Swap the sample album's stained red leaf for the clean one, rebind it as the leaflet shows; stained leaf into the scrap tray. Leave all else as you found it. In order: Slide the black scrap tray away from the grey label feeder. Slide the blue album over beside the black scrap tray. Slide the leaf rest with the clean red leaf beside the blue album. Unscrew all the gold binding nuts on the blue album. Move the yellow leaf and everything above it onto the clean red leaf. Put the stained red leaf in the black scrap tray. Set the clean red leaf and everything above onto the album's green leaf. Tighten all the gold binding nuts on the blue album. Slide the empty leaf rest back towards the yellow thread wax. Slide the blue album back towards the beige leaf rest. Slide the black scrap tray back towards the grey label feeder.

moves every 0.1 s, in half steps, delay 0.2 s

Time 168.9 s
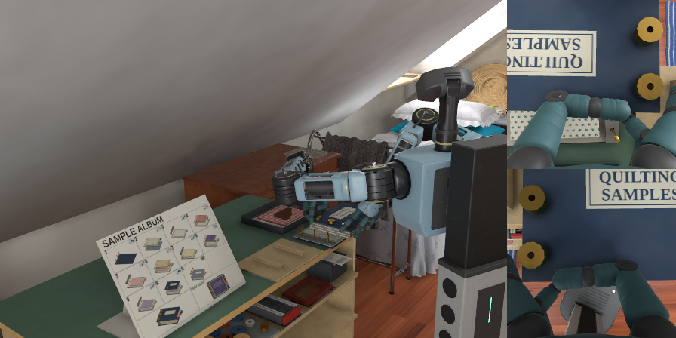C517 R586690704465589529564500577055t518408615i519479585m481538631r481462630e650610742 L558690727536589471437500423054t518592615i519521585m481462631r481538631e525640668

R457496559502496502500 L468500543
R452498566502494502500 L462500549500496500500
R452498568 L462502549500496500500
R456500564502494504500 L464502547500496500500
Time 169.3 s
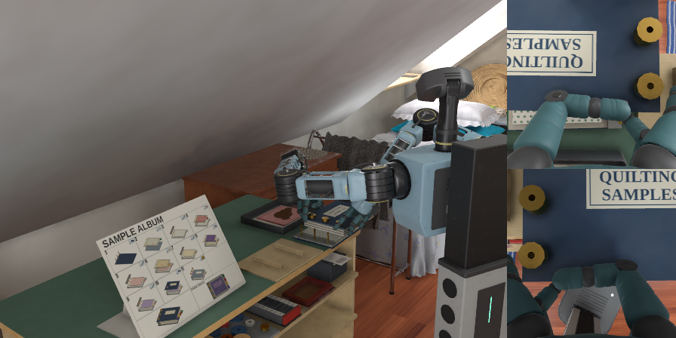C517 R582690710464589529563500578055t518408615i519479585m481538631r481462630e652611743 L554690733537588471438500422054t518592615i519521585m481462631r481538631e527640672

R465504551 L475506536
R475506538 L484508523
R484506525504498502500 L495508510500500500500
R489504515 L502508502
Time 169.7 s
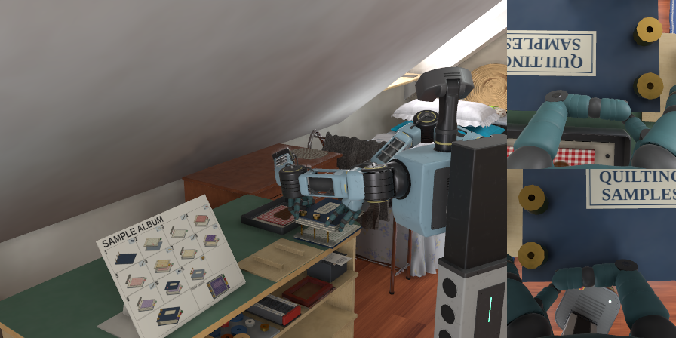C517 R575691720463589527560500580055t518408615i519479585m481538631r481462630e653613745 L546691742538588472440500420054t518592615i519521585m481462631r481538631e532639680

R493502507
hold
hold
hold
